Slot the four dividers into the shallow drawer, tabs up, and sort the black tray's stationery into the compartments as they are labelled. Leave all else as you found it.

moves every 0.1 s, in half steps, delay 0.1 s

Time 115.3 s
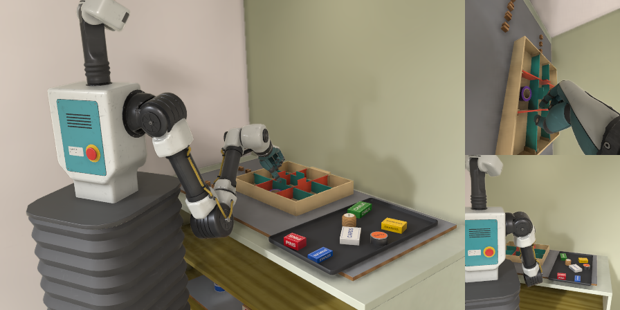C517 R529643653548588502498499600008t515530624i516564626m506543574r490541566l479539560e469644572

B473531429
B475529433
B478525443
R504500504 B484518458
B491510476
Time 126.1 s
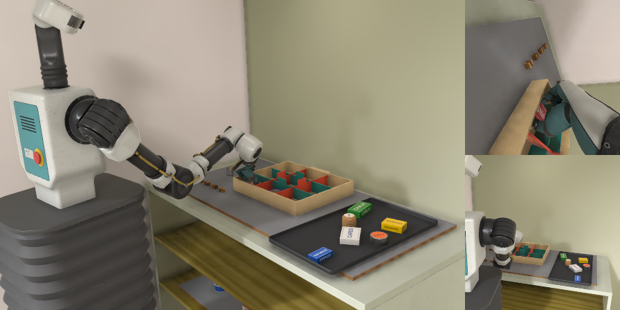C517 R508659692540586531439500579023t515521624i515572626m507545563r490543556l478542551e448622607

R499442499t500494500i500506500m500499505r500500503l501498504
R500410492t500497500i500504500m500498507r500499503l500499503
R504402476m500498507r500498507l501498506
R515428439499500501500m500500506r500499503l500499503
R528468404497500503500m500501504
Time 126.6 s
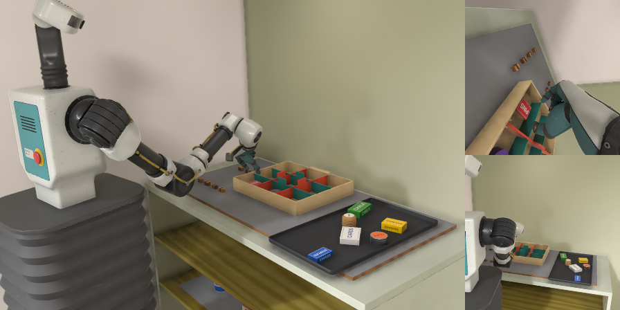C517 R510642687540586531439500579029t515516624i515578626m507542571r490541562l478539556e450622607

R534498382496500504500i500499500m500501503r500500502l500500502
R536500378r500500503
R534500380496498504500r500500502
R533500381r500500502l501500502
R533500384496498504500
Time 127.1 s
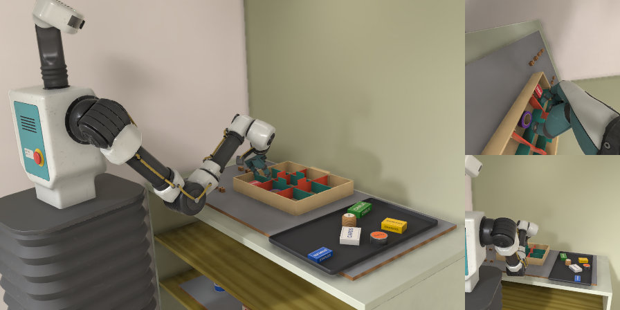C517 R518642659538588529439500579029t515516624i515577626m507543574r490541564l478539558e460630585

R533500381
R536500378497500506500r500499501
R536500378497500506500
R534500380
R533500381497498503500
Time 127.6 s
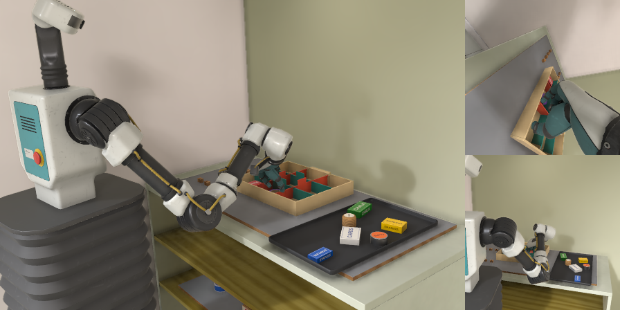C517 R527643630535590528438500579029t515516624i515577626m507543574r490540566l479539559e471628553

R533500381497498503500
R534498382496498504500
R534500380
R534498382497500503500
R534500380497500503500
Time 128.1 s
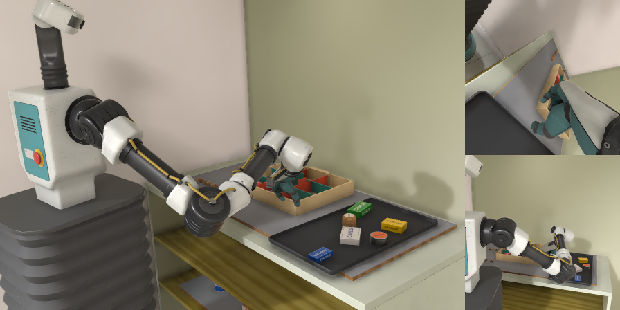C517 R535644601532591526438500578029t515516624i515577626m507543574r490540566l479539559e478609521

R536498381496498504500
R536500381
R536498381497500503500
R533500384496500504500
R529498391
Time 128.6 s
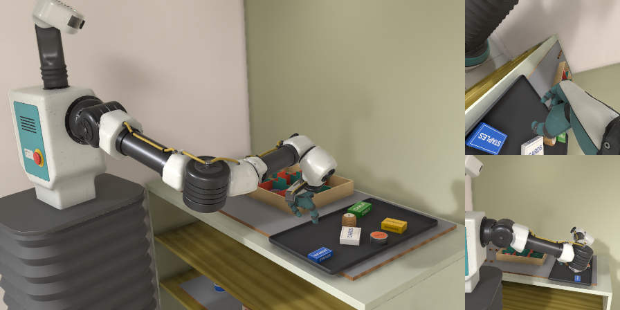C517 R544644573530593524437500578029t515516624i515577626m507543574r490540566l479539559e480586505

R523498411499498504500
R516498435
R505498466
R500498486497500500500
hold
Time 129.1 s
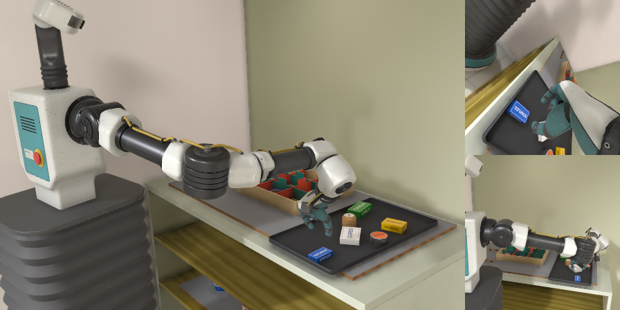C517 R548645558528593523437500577029t515516624i515577626m507543574r490540566l479539559e480581504

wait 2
R496496501
hold
R496508501t500499500i500501500
R497530500
R497552500
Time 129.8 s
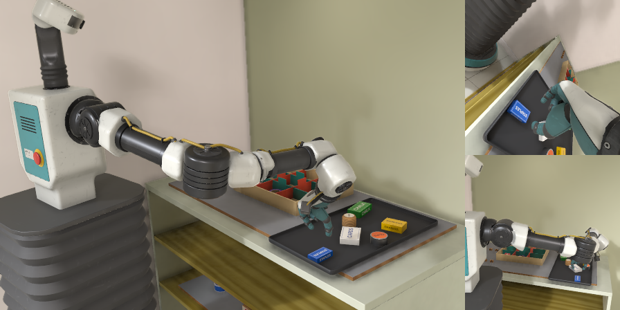C517 R548646558528593523437500577029t515516624i515577626m507543574r490540566l479539559e480584505

R499566501
R497566503500498500500
R497558503
R497538500
R497518500
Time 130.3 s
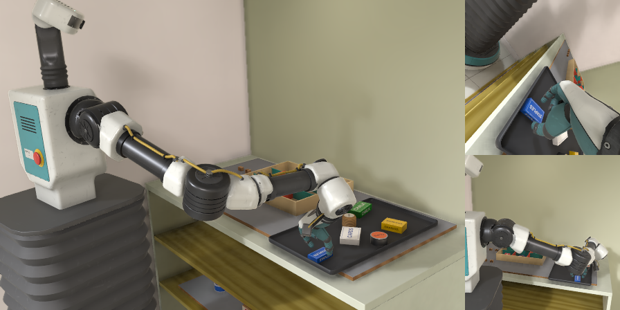C517 R549661558527593523436499577030t515516624i515578626m507543574r490540566l479539559e479598511

hold
hold
hold
hold
Rt500505500i500494500
hold
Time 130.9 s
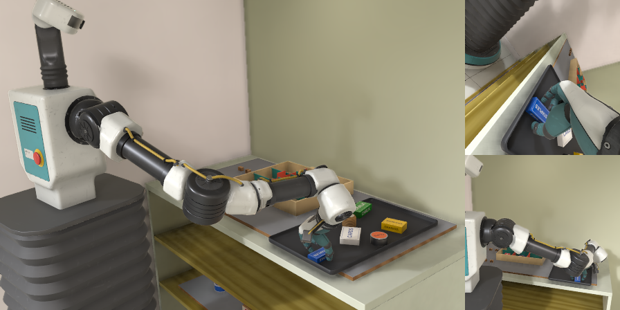C517 R549662558527593523436500577029t515516624i515576626m507543574r490540566l479539559e479598511

Rt500505500i500493500
Rt500505500i500493500
Rt500504500i500493500
Rt500504500i500493500
Rt500502500i500495499
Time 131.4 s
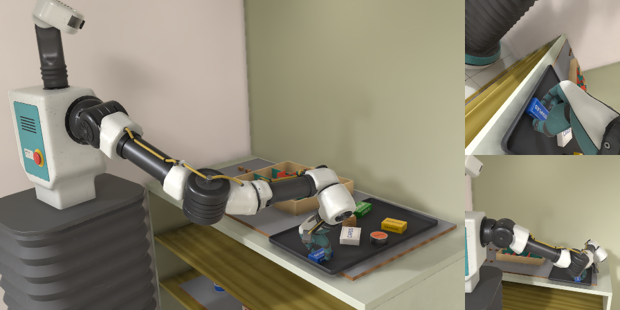C517 R549662558527593523436500577019t515522625i515568626m507543574r490540566l479539559e479598511

Rt501507498i501492497m500500499r500500499l500500499
Rt501512497i502488496m500500497r500500497l500500497
Rt501513497
R496492501m500500497r500500497
R496474501m500500497r500500497l501501498
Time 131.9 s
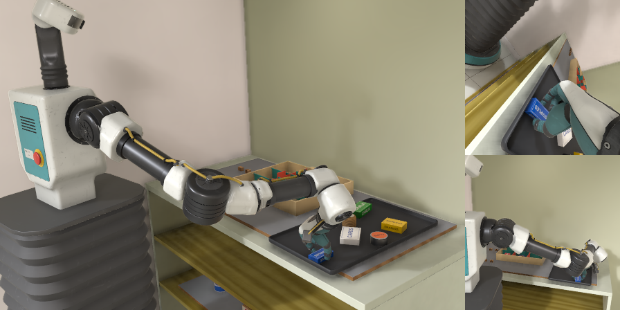C517 R549662558527593523436500577017t515522624i515566625m507543571r490540563l479539557e479598511

R497454500m500500497l501501498
R497432500m500500497r500500497l501501498
R497424500m500500497r500500497l500500498
R496428501
R496444501m500500497r500501498l500500498
